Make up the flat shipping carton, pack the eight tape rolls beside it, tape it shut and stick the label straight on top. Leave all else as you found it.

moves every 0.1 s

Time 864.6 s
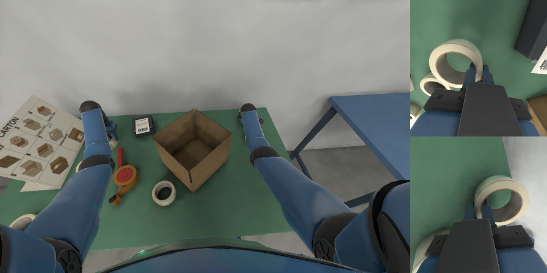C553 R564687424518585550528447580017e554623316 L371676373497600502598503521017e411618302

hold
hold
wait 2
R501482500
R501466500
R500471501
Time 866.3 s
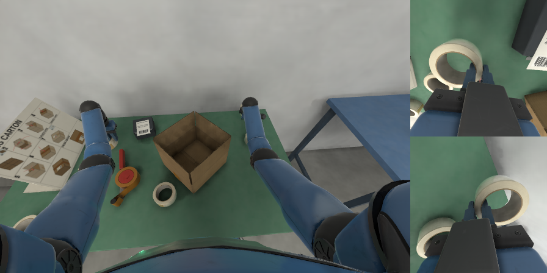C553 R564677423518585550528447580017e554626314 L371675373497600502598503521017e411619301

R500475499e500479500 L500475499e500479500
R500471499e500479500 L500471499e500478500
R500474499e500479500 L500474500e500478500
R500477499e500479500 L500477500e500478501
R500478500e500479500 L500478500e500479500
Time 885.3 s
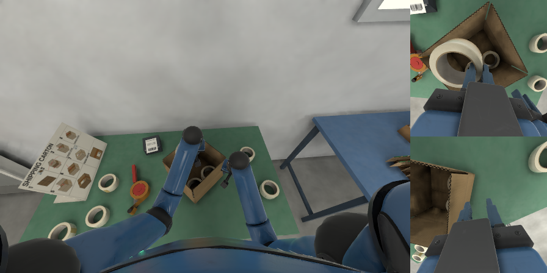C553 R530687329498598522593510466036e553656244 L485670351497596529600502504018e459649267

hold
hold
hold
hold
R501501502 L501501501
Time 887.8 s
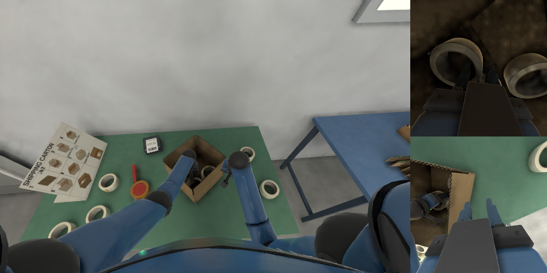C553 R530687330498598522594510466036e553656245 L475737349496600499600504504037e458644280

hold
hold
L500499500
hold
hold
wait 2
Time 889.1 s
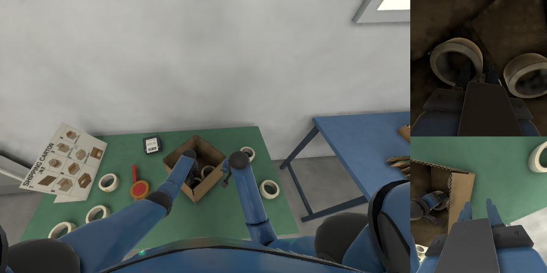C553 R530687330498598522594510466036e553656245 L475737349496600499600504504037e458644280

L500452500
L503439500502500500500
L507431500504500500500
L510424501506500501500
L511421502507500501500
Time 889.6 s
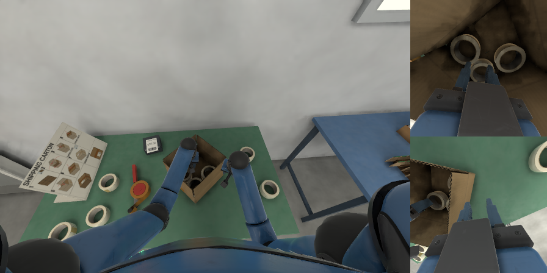C553 R530687330498598522594510466036e554656245 L478703350496600506600504504037e457649270

L498432497507500500514
L470456487507499500500
L448477479506497499500
R499499499500500500500 L440485475505497498500
L438490473504497499500
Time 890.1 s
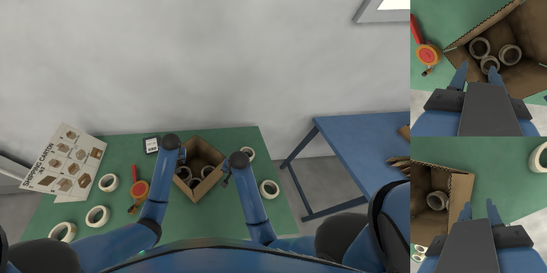C553 R530687330498598522594510466036e553656245 L461680342497598519600502508051e449653258

L439496473502495499500
L440503473500494498500
L441510472499494499500
L441516472497494499500
L441519472496494499500
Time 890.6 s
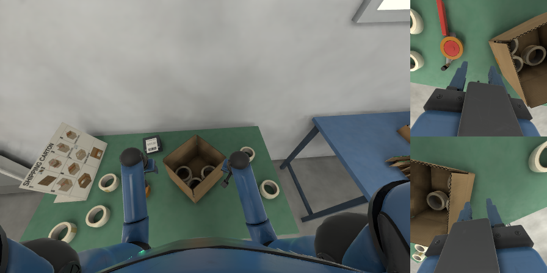C553 R530687330497598522593510466036e553656245 L428683326499598519598498517051e444656243

L441522471496493500500
L442524471496493500500
L443524472496493500500
L443525472496493500500
L444526471495493501500
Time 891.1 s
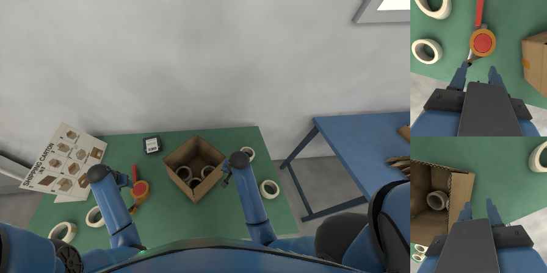C553 R530687330498598522594510466036e553656245 L396696311499599512595498530051e443656241

L444527472495493501500
L444528472496494500500
L445529472496495500500
L450532474496496500500
L458536478495498499500
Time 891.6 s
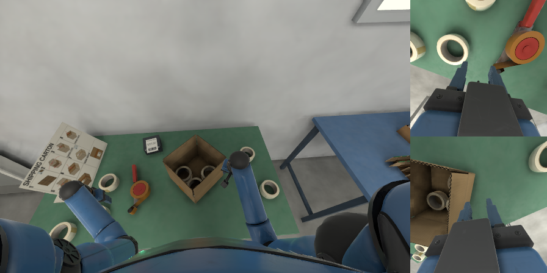C553 R530687330498598522594510466036e553656245 L367712295499600504592499540051e432654246

L471531483496500499500
L487516492
hold
hold
hold
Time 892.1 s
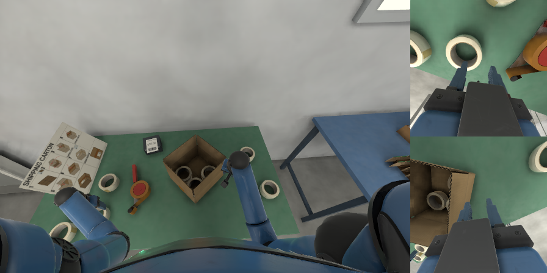C553 R530687330498598522594510466036e553656245 L360720291500600500592500540051e427653248

hold
L499515500
L499531500
L500535500
L500533500
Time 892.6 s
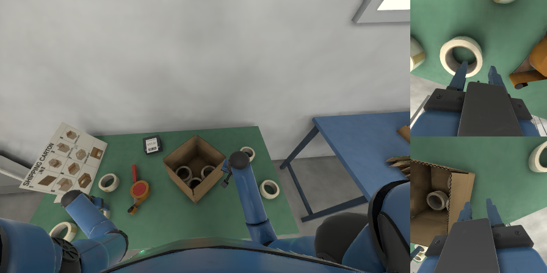C553 R530687330498598522594510466036e554656245 L360731291500600500592500540051e425653250

L500525500
L500515500
L501507500
hold
hold
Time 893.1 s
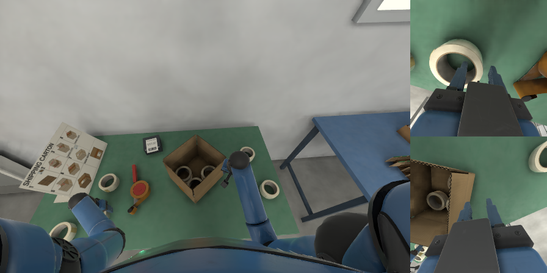C553 R530687330498598522594510466036e553656245 L360739291500600500592500540051e423652251

L500499500500500500460
L500500500500500500460
L500500500500500500460
hold
L500499500500500500461
hold
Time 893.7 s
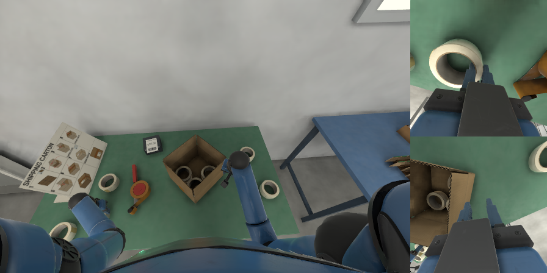C553 R530687330498598522594510466036e553656245 L360739291500600500592500540017e423652251

hold
hold
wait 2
L499480500
L502462501
L515461507499504501500
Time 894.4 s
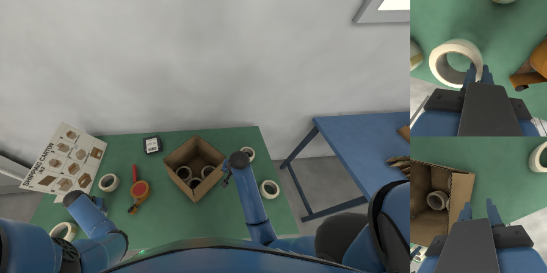C553 R530687330498598522594510466036e554656245 L361729292500600500592500539017e426653249

L528466513499508501500
L533469515499509501500
L532472515499509500500
L520483509500506500500
L506494503
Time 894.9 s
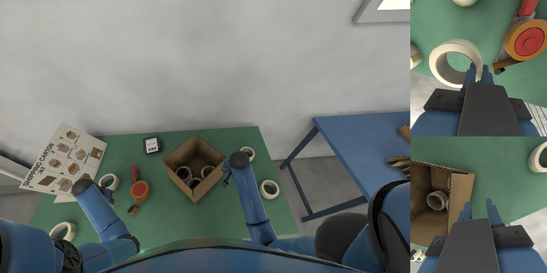C553 R530687330498598522593510466036e553656245 L374716298498600499596502526017e435655246

hold
hold
hold
B500493501
B501480501
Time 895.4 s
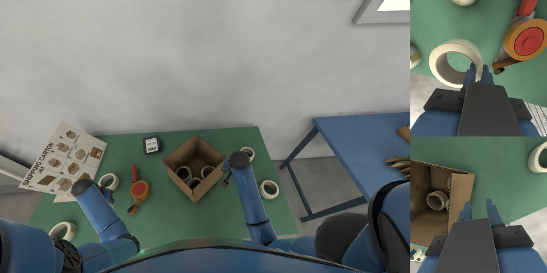C553 R531687330498598522594510466036e555656245 L375716299499600500596501526017e436655246

B501466501
B501457501
B501452501
B502451500
B502456501
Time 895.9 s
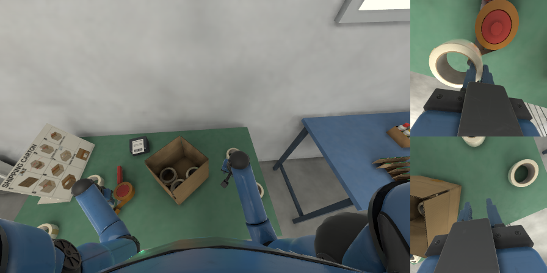C553 R529687330497598522593510466036e552656245 L374715298498600500596502526017e434655246

B501466501
B500479501
hold
hold
hold
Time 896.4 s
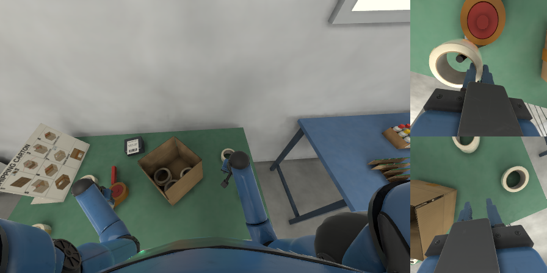C553 R530687330498598522594510466036e554656245 L375716299499600500596501526017e435655246

hold
hold
hold
hold
hold
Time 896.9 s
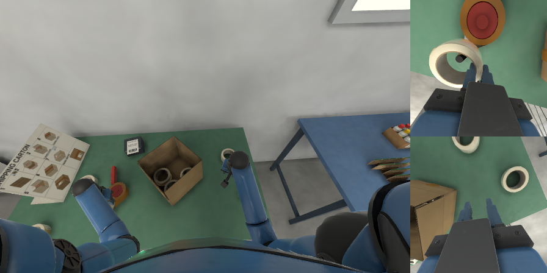C553 R530687330497598522593510466036e552656245 L374716298498600500596502526017e434655246

hold
hold
R504511514501482496514 L518477512503513502500
R510522528502464491500 L538454523506525504500
R513526533503459490500 L546447527507529506500
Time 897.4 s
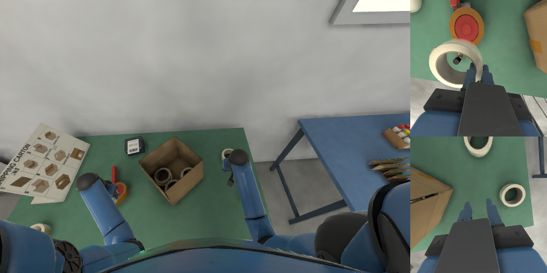C553 R533694338498597523600502500036e553656249 L385703305495600506600505502017e440656243

R513525534503458490500 L546448528508530506500
R511525533503457489500 L546449528508531507500
R509525532503457489500 L545451528507532507500
R508524532503457488500 L545457528505532507500
R509524532504458488500 L546465528504532507500
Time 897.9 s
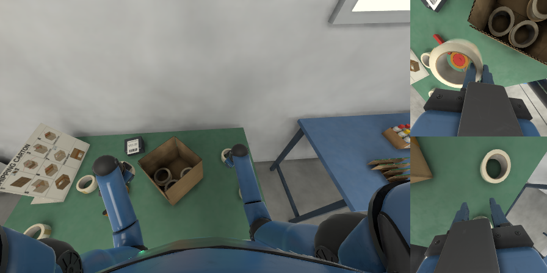C553 R538708357498596526567481572050e551655261 L410678321489597523582521447017e444656241

R510525531504458488500 L549475530503533507500
R509526529504458488500 L553484532501535507500
R507526525503458488500 L556493533500537507500
R505525519503461488500 L556499533499538507500
R502515510503476493500 L557503534499538507500
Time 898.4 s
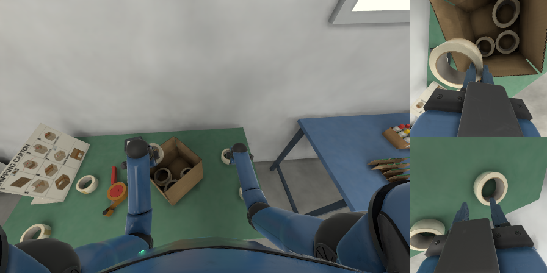C553 R541722369497595530495470595050e550652273 L439673338494596528527529408017e445655250

R500504503501491498500 L555504532499536506500
R500499500 L535502519500523504500
L513500506
L502499500
hold
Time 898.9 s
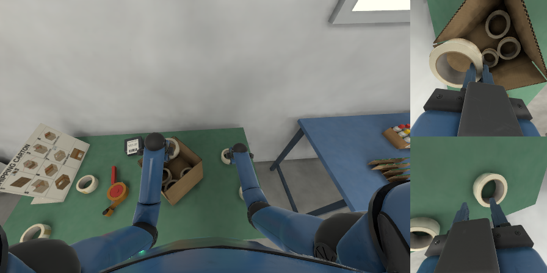C553 R541722370497595530491469595050e550652274 L451674346497596529499529404017e447653258

L499499500
hold
hold
R501500499 L501499501
hold
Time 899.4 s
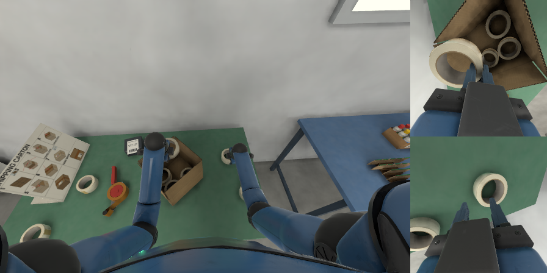C553 R541722369497595530492469595050e550652273 L451674346497596529499529404017e447653258

L500499500
R500499500
hold
L500510502498500500500
L501528506494500499500
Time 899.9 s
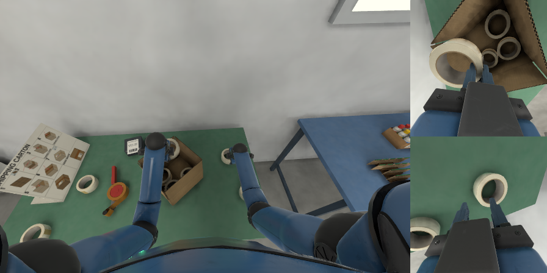C553 R541722370497595530492469595050e551652274 L451678347497597526499526403017e447653259

L501540510492500499500
L500544511491500500500
L500548510491500500500
L500555509492500500500
L500559509493500499500
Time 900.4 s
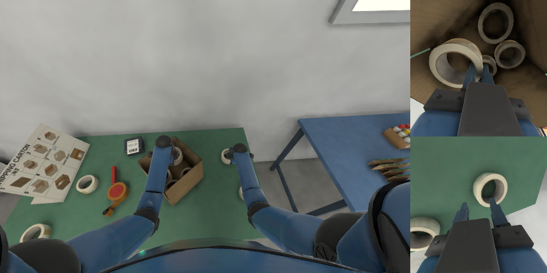C553 R541722370497595530492469595050e551652273 L451706352498600508500508400017e448651267

L501559509494500499500
L501558507496500500500
L500556503498500500500
L500546500
L500529500
